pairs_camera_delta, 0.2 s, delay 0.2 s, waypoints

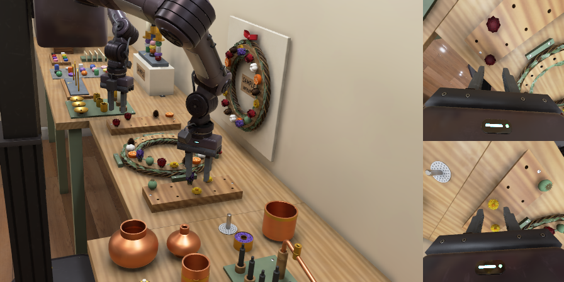R -38 92 1232, -7 92 40, -93 -20 31, 42. L -342 -119 1625, -7 92 39, 93 21 -30, 38. Base. Camera 664, 7 -91 -40

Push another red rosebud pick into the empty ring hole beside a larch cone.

R: position x=+0 y=+0 z=+0 rotation rx=+0.0 ry=-0.2 rz=+0.1 | L: position x=-6 y=+8 z=+17 rotation rx=+0.4 ry=+0.5 rz=+0.2 | base forward=+0 left=+0 turn_left=+0.0
